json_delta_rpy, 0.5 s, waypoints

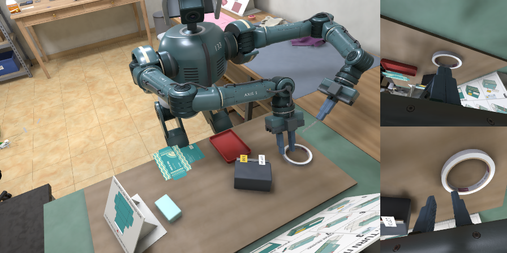R 522 88 63, 41 -7 -91, 15 99 -1, 26. L 490 251 109, 11 -63 -77, 99 17 1, 0. Base. Camera 925 -386 693, -70 26 -66, 42 90 -9

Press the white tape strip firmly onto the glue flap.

{"right": {"position": {"x": 29.0, "y": -36.0, "z": 21.4}, "rotation": {"roll": -0.5, "pitch": 2.0, "yaw": 39.1}}, "left": {"position": {"x": 51.5, "y": -71.7, "z": 8.1}, "rotation": {"roll": -0.2, "pitch": -0.3, "yaw": 18.8}}, "base": {"forward": 0.1, "left": -0.2, "turn_left": 0.0}}
